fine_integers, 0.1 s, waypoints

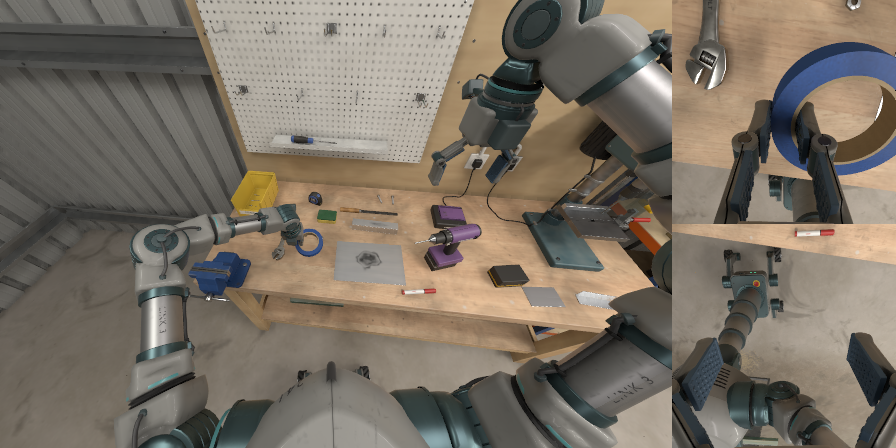R 376 -254 609, 0 0 -100, 0 -100 0, 96. L 592 119 140, 26 -1 -97, -4 -100 0, 19. Base. Camera 68 -6 872, 64 -4 -77, -6 -100 0
37568,-25374,60871,-31393,11,24,9600,59168,11855,14049,31075,-671,4114,1889,0,0,0

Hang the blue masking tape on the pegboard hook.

37601,-25387,60855,-31404,10,7,9600,60665,10730,20078,30374,-775,7423,0,-8,3,1
